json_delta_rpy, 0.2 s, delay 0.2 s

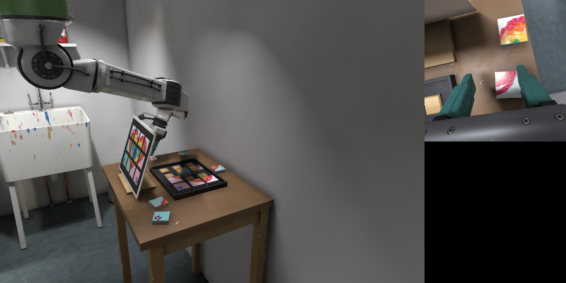R 818 178 67, -40 22 -89, 50 87 -1, 64. Base. Camera -34 -734 525, 79 52 -32, 55 -84 1

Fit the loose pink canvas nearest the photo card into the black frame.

{"arm": {"position": {"x": -20.5, "y": 22.9, "z": -7.5}, "rotation": {"roll": -1.2, "pitch": -1.8, "yaw": -0.5}}}
